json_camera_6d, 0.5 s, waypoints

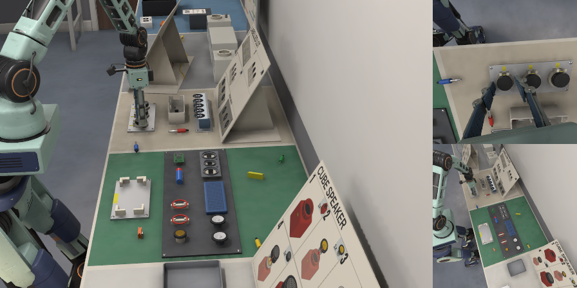R -253 -92 2025, 2 88 47, -26 -45 85, 53. Base. Camera 894, -2 -88 -47
{"arm": {"position": [-0.253, -0.092, 2.025], "rotation": [-0.965, 0.144, -0.218, -0.260, -0.452, 0.853], "gripper": 0.053}, "base": [0.000, 0.000, 0.000]}

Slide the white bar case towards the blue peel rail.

{"arm": {"position": [-0.222, -0.132, 2.009], "rotation": [-0.978, 0.121, -0.172, -0.209, -0.459, 0.863], "gripper": 0.053}, "base": [0.000, 0.000, 0.000]}
